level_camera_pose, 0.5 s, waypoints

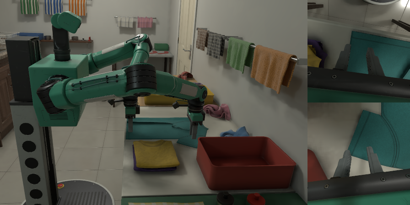R 204 552 1087, 0 100 1, -9 0 100, 32. L -95 554 1142, 1 100 0, -9 0 100, 32. Base. Camera 610, 1 34 94, 100 -3 0
R551638522500600501491500600032 L476638536501600500491500600032 B500500500

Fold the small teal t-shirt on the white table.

R552649522500600501491499600032 L474649536501600500491500600032
